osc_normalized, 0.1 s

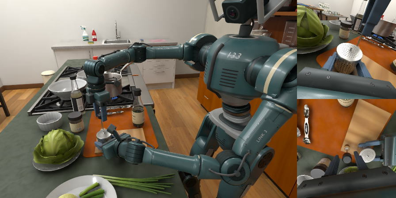R 574 -154 110, 0 -1 -100, -37 93 -1, 45. L 580 -82 33, 37 -87 -31, -92 -39 0, 55. Base. Camera 628 543 513, -33 -84 -44, -93 37 -1

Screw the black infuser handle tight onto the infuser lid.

[0.000, -0.001, -0.004, 0.000, 0.000, 0.000, 0.74, 0.000, 0.000, 0.000, 0.000, 0.000, 0.000, 0.27, 0.000, 0.000, 0.000]
